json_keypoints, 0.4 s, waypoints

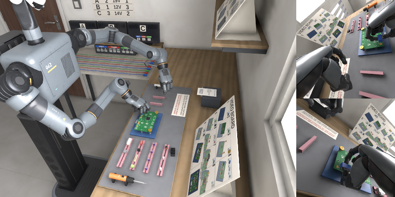R 435 159 850, 10 -1 -99, 98 -19 10, 7, tips 17 29 107, 25 60 108, 6 45 63, -14 43 56. L 537 312 913, 0 0 -100, -55 83 0, 16, tips 17 -23 108, 26 -69 109, 6 -44 75, -13 -40 66. Base. Camera 752 -691 1653, -24 75 -61, 96 26 -6
{"right": {"points": [422.7, 159.6, 969.1, 421.6, 161.5, 848.3, 448.0, 156.4, 851.0], "thumb": [16.7, 29.3, 107.3], "index": [25.2, 60.4, 108.3], "middle": [5.6, 45.1, 63.2], "ring": [-13.6, 43.0, 56.1]}, "left": {"points": [537.1, 312.3, 1032.9, 526.8, 326.8, 912.8, 547.0, 296.6, 912.9], "thumb": [17.2, -23.3, 107.7], "index": [25.9, -68.6, 109.4], "middle": [5.6, -43.8, 74.8], "ring": [-13.1, -40.2, 66.3]}, "base": [0.0, 0.0, 0.000]}

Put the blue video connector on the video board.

{"right": {"points": [426.4, 161.7, 963.1, 425.0, 161.2, 842.7, 444.4, 156.4, 844.1], "thumb": [17.6, 33.7, 105.4], "index": [24.3, 55.3, 105.8], "middle": [5.6, 45.2, 63.2], "ring": [-13.4, 43.1, 56.2]}, "left": {"points": [537.2, 312.3, 1033.0, 527.0, 326.7, 913.0, 546.9, 296.7, 913.1], "thumb": [17.2, -24.0, 107.2], "index": [26.3, -68.9, 109.3], "middle": [5.6, -43.9, 74.1], "ring": [-13.3, -39.9, 66.2]}}
